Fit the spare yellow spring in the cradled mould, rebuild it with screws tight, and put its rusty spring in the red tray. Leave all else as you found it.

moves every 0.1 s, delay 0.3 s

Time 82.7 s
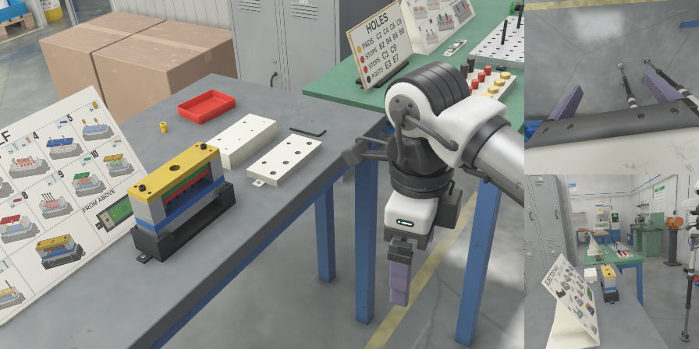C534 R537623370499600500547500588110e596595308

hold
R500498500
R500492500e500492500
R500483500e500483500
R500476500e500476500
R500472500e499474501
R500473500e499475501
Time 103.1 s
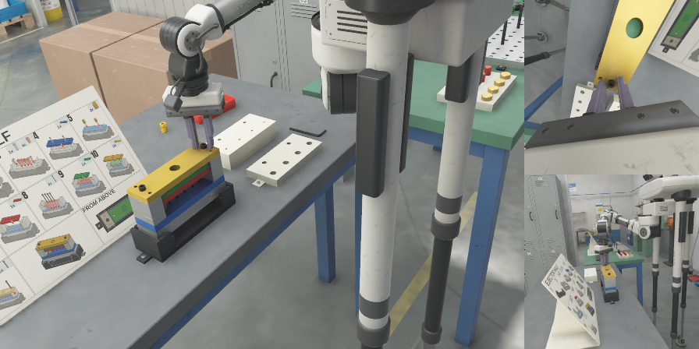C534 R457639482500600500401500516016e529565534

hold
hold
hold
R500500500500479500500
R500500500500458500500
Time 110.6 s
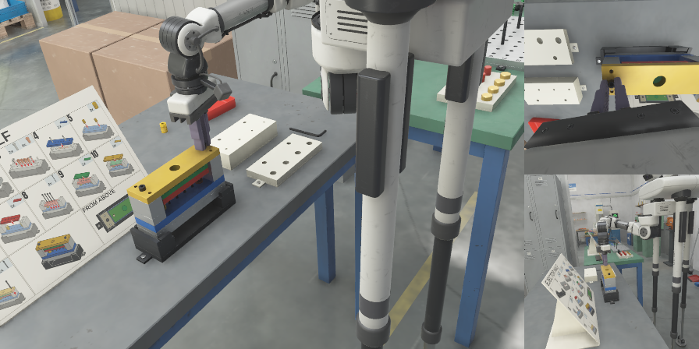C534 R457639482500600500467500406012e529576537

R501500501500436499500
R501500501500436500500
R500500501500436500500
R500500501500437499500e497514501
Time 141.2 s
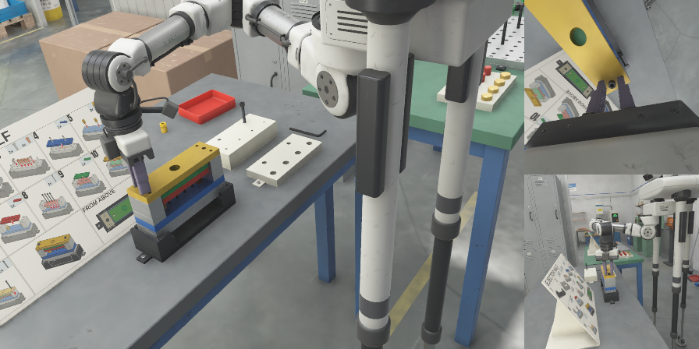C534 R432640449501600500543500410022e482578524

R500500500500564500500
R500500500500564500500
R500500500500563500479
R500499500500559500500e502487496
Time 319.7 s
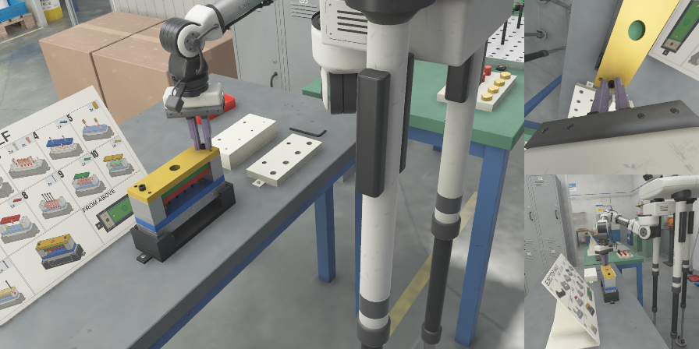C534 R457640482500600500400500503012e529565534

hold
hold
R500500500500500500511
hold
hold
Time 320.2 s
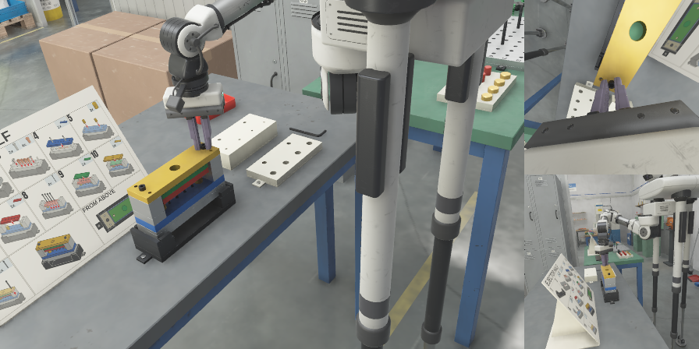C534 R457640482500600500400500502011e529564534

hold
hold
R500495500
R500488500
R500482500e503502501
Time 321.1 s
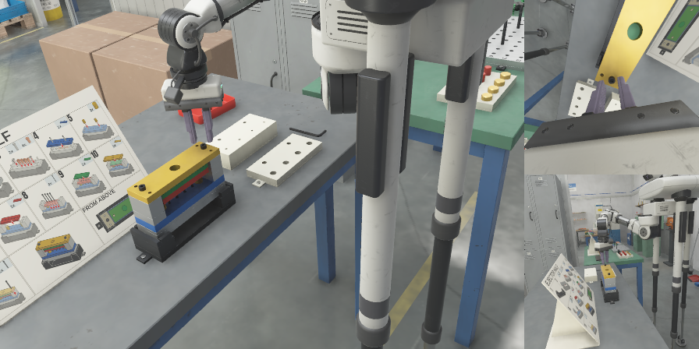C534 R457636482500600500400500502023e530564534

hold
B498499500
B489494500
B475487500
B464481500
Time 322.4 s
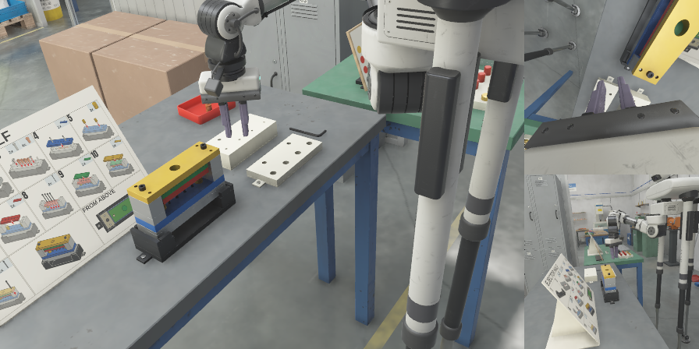C534 R476632479500600500400500502023e549567532

hold
R501501503500496500500
R503503506500490500500
R506505513500480500500
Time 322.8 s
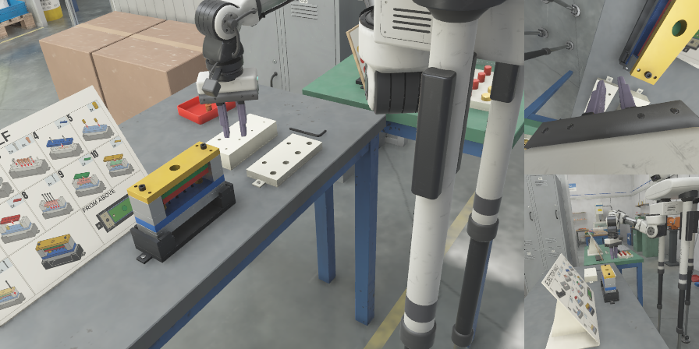C534 R475632479500600500400500502023e548567532

R509508519500470500500
R511510525500460500500
R514512528500454500500
R514513531500450500500
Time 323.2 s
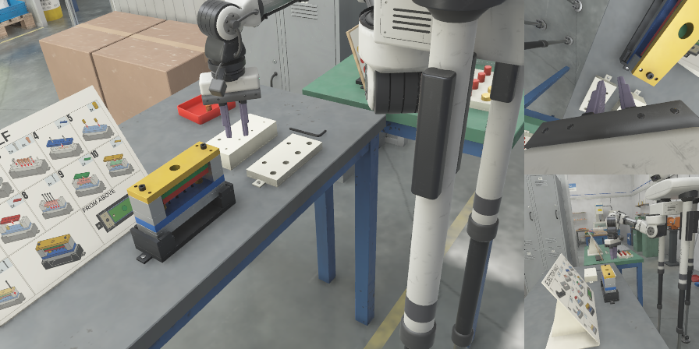C534 R476633480500600500400500492023e551569532

R515514532500449500500
R515513532500449500500
R515513531501449500500
R514513531501448500500e526519495
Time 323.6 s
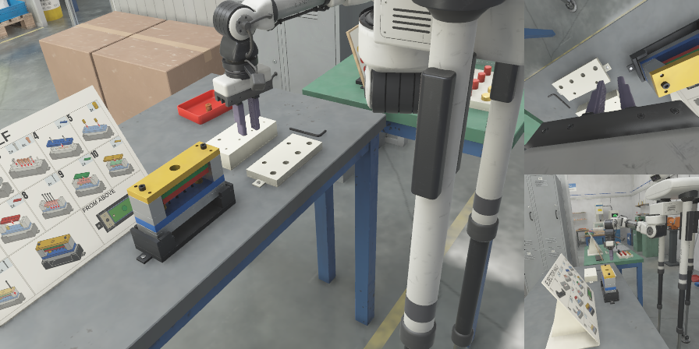C534 R482638492500600500426500433023e563579534

R514513531500448500500e525519494
R515513532500449499500e525518494
R515513532500449500500
R515513531500448500500
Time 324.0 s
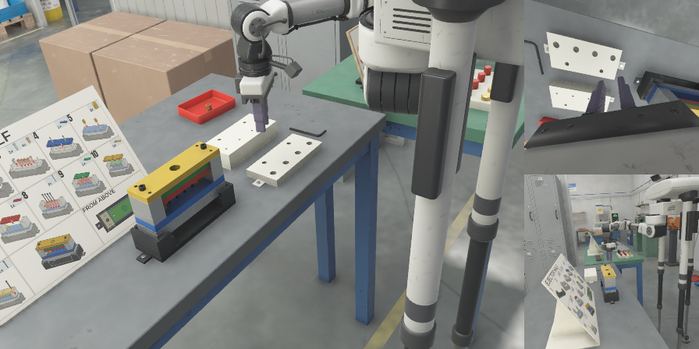C534 R488643503500600500479500402023e575587532

R515514531500448500500
R514512532501448500500e518508493
R514513531500449500503
R515512531500449500500
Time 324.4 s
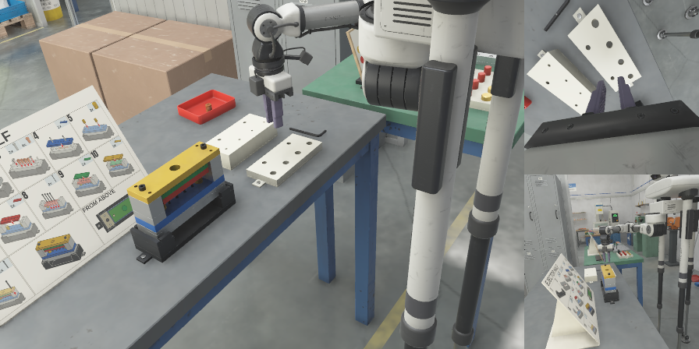C534 R495649517500600499557499418023e585593528

R515512531500448500504
R515513531500448500500
R514513532500449500500
R514513532500449500500
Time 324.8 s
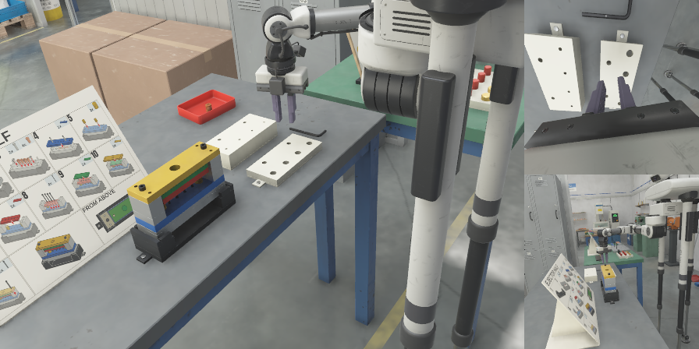C534 R501654530500600500597500475023e592596525

R514514530501450500500
R512516526501457500500
R509517521500466500500
R505519512500480500500
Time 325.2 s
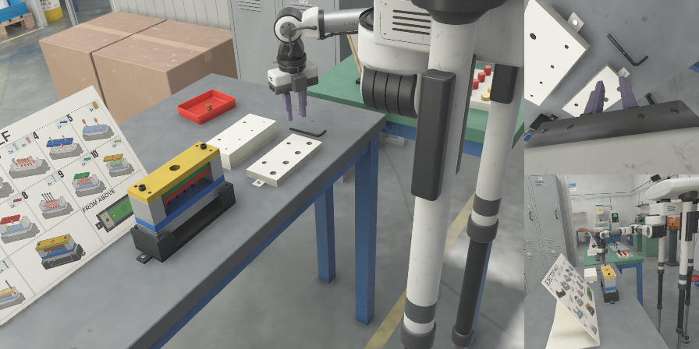C534 R508659543500600499589500545027e596597523

R502518504
R501512500
R500504500500500500500
hold
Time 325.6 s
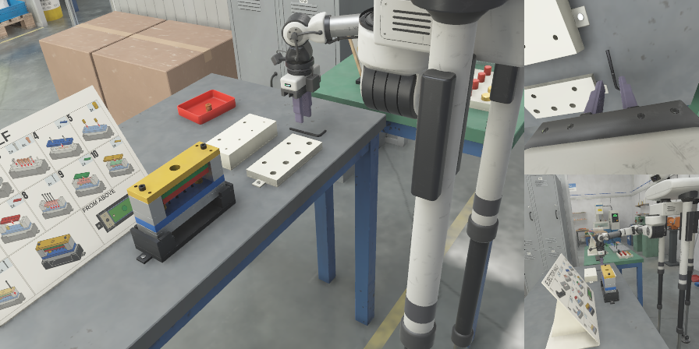C534 R512665551500600500559500581027e597599522

hold
R502505498500501500500e502506498
R504510498e503509497
R503514498500501500500
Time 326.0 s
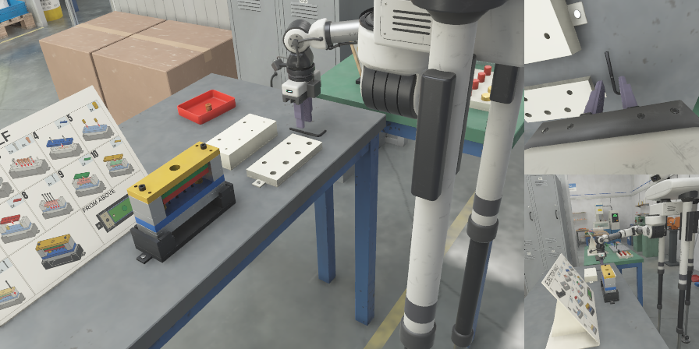C534 R512669551500600500557500582027e597601522

R502514499
R501512500
R500508500
R499504500
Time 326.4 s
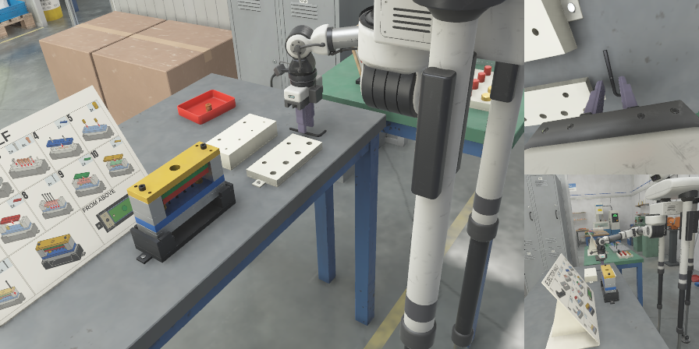C534 R513673551500600500558500582027e598603521

hold
hold
R500500500500501500474
hold
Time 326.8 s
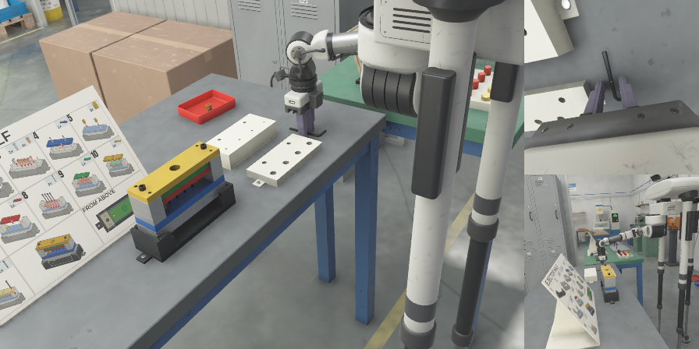C534 R513676550500600500558500582027e597605521

hold
hold
hold
hold
hold
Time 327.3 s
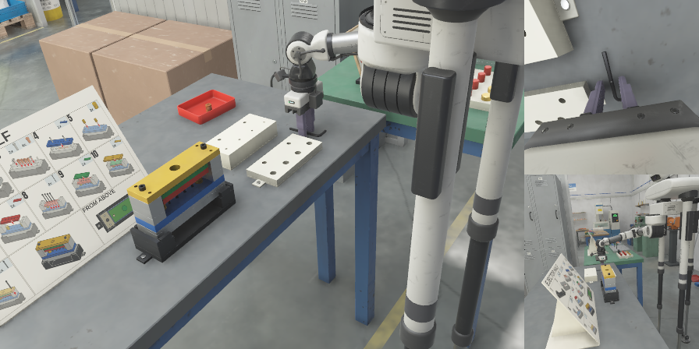C534 R513676550500600500559500581021e597605521

hold
R500491500
R500481500
R500465499
R498454496500504500500
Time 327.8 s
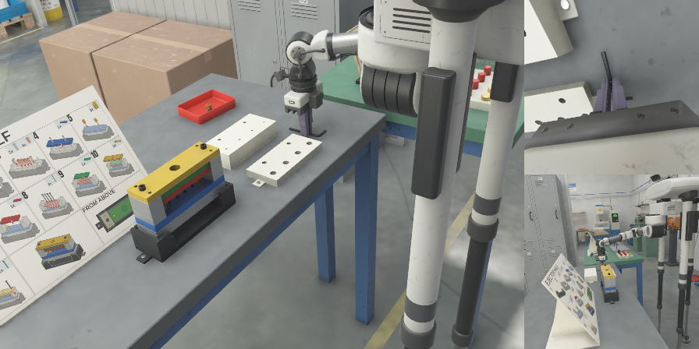C534 R513676550500600500559500581006e597605521

R492453487500515500500
R485462476500528500500e492485505
R477473465500540500500e487491509
R472479458500548500500e481491510
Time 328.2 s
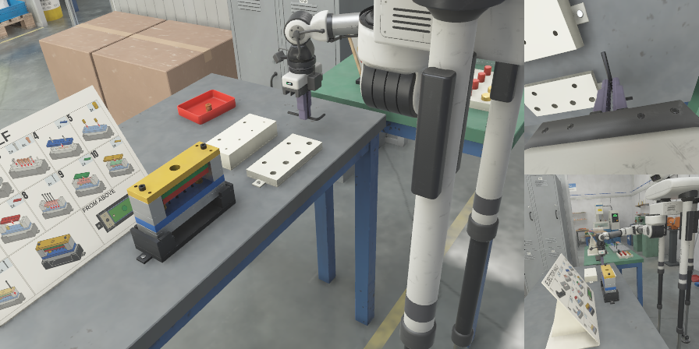C534 R513661550500600500562500579006e598598521

R470482455500552500500e474491513
R470483454500554500500e473488513
R470483454500555501500e468485512
R470482454500555501500e465485512
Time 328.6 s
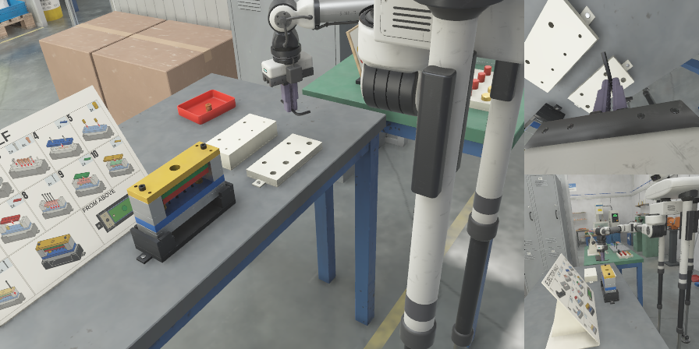C534 R502650535500600501595500532006e593593524

R470480455499554501500
R470481454499554501500
R470483454500554500500
R469483454500554500500
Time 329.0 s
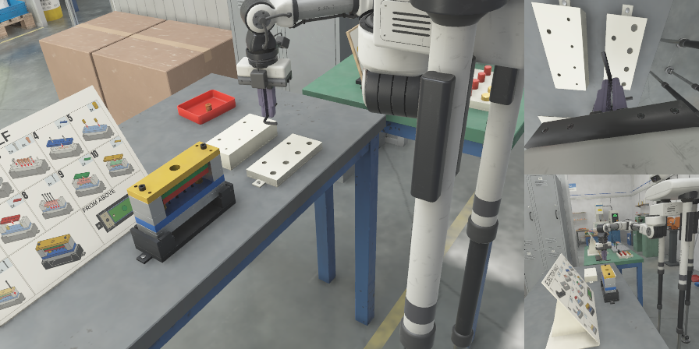C534 R489643517500600501591500458006e581587530

R469486454500555501500
R468489454500555501500
R467493454500554501500
R467497455499553501500
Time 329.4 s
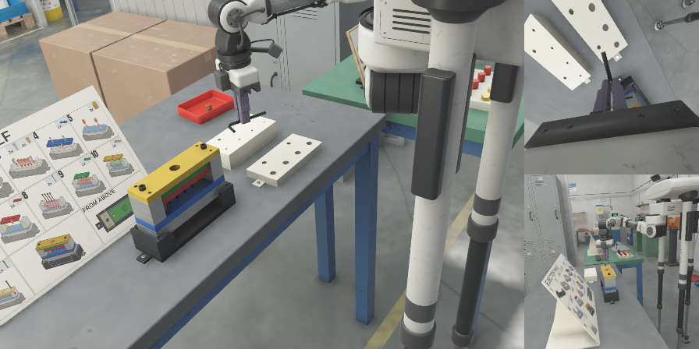C534 R478636501501600501547500411006e562577533

R471501460499548501500
R476504467500539500500e457497491
R485511480500524500500e471516499
R493517492e485521503
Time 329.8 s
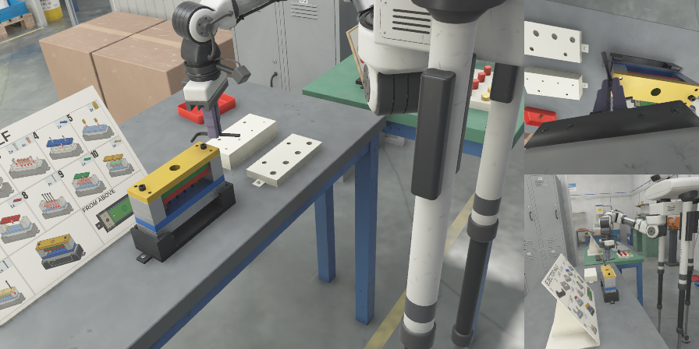C534 R464633483500600501473501404006e540566531

R499513500e497513503
R501505500
hold
hold
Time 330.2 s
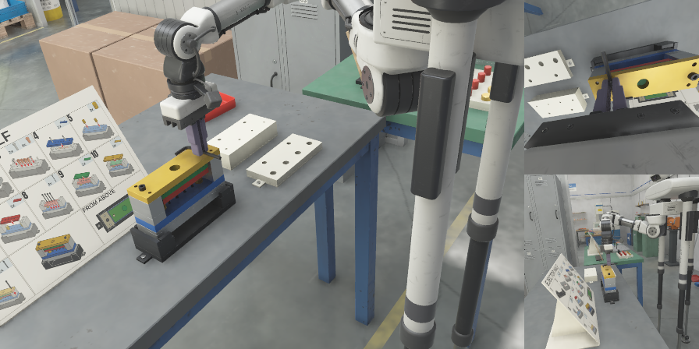C534 R457638474500600500440500420006e527569530

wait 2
R500501501
R500503501500501500500
R499505501
R499505501
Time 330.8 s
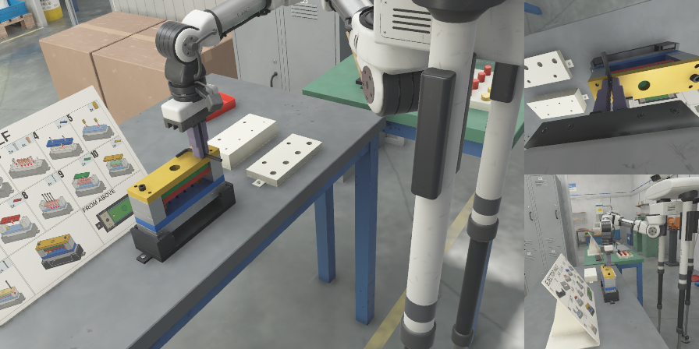C534 R457639474500600500440500420006e527570530

R500504501
R500500500
hold
hold
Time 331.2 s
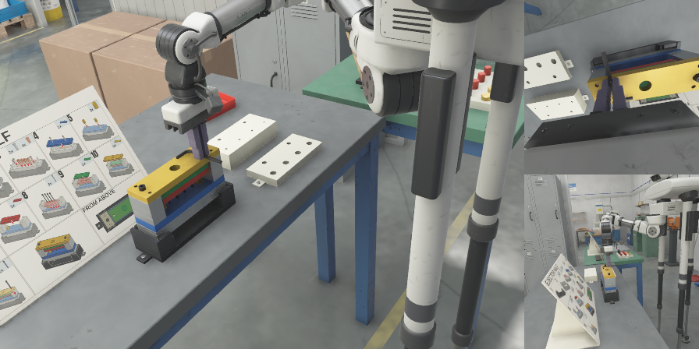C534 R457640474500600500439500421006e527570530

hold
hold
hold
R500500500500500500510
hold
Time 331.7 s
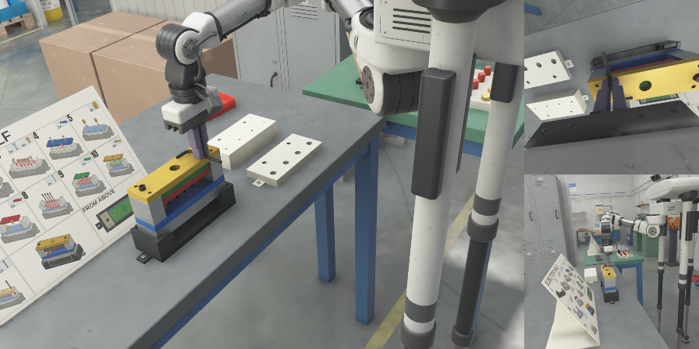C534 R457640474500600500439500421006e527570530

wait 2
R500497500500500500507
R500491500
R500484500500500500507
R500481500
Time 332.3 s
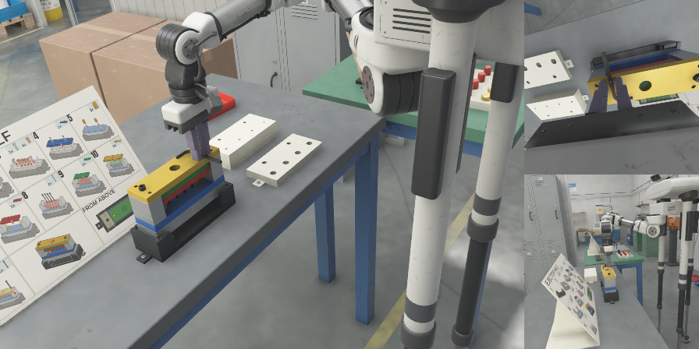C534 R457640474500600500439500421016e527570530

R500484500
R500492500
hold
R500500500
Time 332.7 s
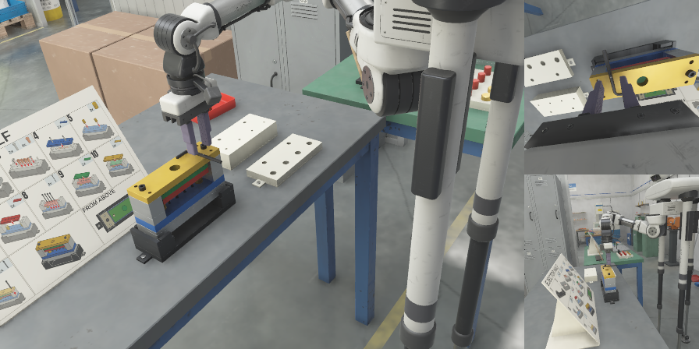C534 R457635474500600500439500421030e528568530

hold
R501500500499500501500
R503500500496500503500
R507500500491500507500
R513500500483500512500
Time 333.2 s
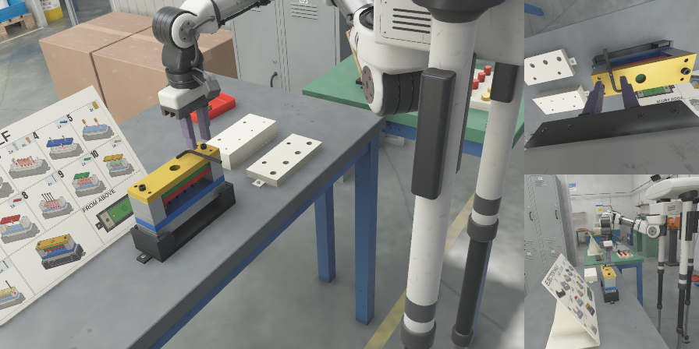C534 R457632474500600500439500421030e528567529

R518501501477499516500
R521500501473499519500
R519499500472500520500
R513500498471500520500
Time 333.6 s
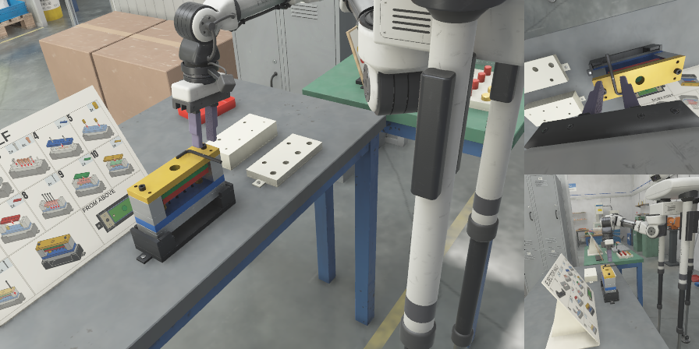C534 R460632474491599488440485421030e539573533

R507503497471500520500
R501505496471500521500e544592465
R498505495471500521500
R497505495471499520500
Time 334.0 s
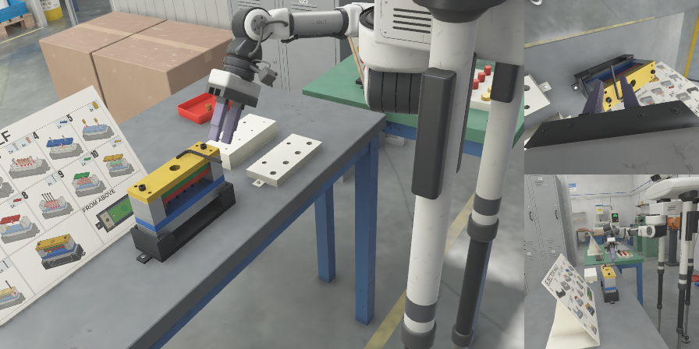C534 R467632473461577449454436438030e571602533

R498505497472499520500
R498505498474500519500
R499503499478500516500
R500502499484499511500
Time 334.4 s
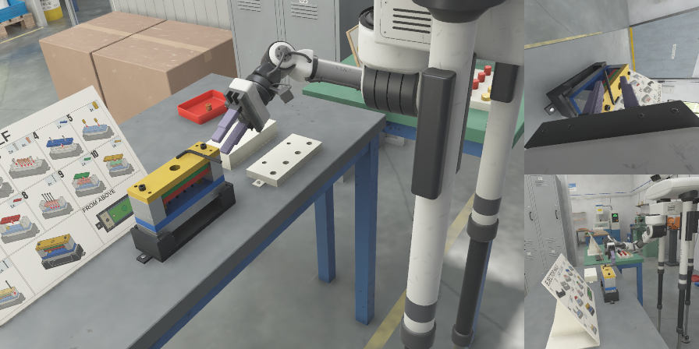C534 R467634472443537426478407470030e585638516

R500501499490500507500
R500501500496500503500
hold
hold
